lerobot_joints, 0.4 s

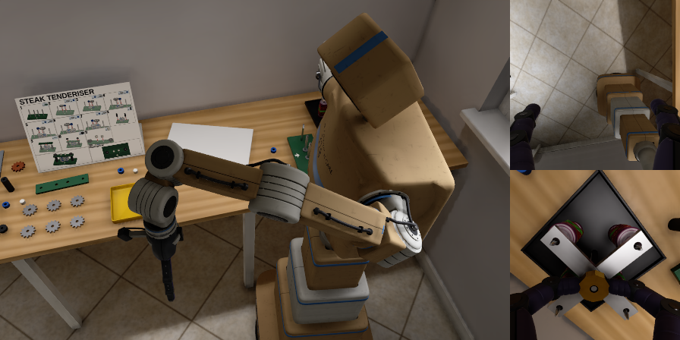R joints -13 39 104 51 73 -95 130, -138 -691 118, 1 0 -100, 56 83 0, 25, tips 0 -22 129, 0 19 130. L joints 129 1 -147 48 -84 64 -151, 482 256 489, 0 0 -100, 0 -100 0, 126, tips 0 75 146, 0 -74 147. Torso joints 660. Base. Camera 347 701 1336, -6 -63 -77, -100 8 1
{"right_j1.pos": -12.7, "right_j2.pos": 39.1, "right_j3.pos": 103.8, "right_j4.pos": 50.9, "right_j5.pos": 73.0, "right_j6.pos": -94.6, "right_j7.pos": 130.4, "right_grip.pos": 20, "right_thumb_x.pos": 0.0, "right_thumb_y.pos": -21.9, "right_thumb_z.pos": 129.4, "right_index_x.pos": 0.0, "right_index_y.pos": 19.3, "right_index_z.pos": 130.2, "left_j1.pos": 129.4, "left_j2.pos": 1.1, "left_j3.pos": -146.6, "left_j4.pos": 47.8, "left_j5.pos": -83.7, "left_j6.pos": 64.1, "left_j7.pos": -151.2, "left_grip.pos": 100, "left_thumb_x.pos": 0.0, "left_thumb_y.pos": 74.5, "left_thumb_z.pos": 146.0, "left_index_x.pos": 0.0, "left_index_y.pos": -74.1, "left_index_z.pos": 146.5, "t1.pos": 660.2, "forward.pos": 0.0, "left.pos": 0.0, "turn_left.pos": 0.0}

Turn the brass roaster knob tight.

{"right_j1.pos": -12.6, "right_j2.pos": 39.7, "right_j3.pos": 104.3, "right_j4.pos": 50.0, "right_j5.pos": 73.0, "right_j6.pos": -94.0, "right_j7.pos": 131.5, "right_grip.pos": 21, "right_thumb_x.pos": 0.0, "right_thumb_y.pos": -23.9, "right_thumb_z.pos": 129.6, "right_index_x.pos": 0.0, "right_index_y.pos": 21.2, "right_index_z.pos": 130.5, "left_j1.pos": 129.4, "left_j2.pos": 1.0, "left_j3.pos": -146.6, "left_j4.pos": 47.8, "left_j5.pos": -83.8, "left_j6.pos": 64.1, "left_j7.pos": -151.1, "left_grip.pos": 100, "left_thumb_x.pos": 0.0, "left_thumb_y.pos": 74.5, "left_thumb_z.pos": 146.0, "left_index_x.pos": 0.0, "left_index_y.pos": -74.1, "left_index_z.pos": 146.5, "t1.pos": 660.2, "forward.pos": 0.0, "left.pos": 0.0, "turn_left.pos": 0.0}
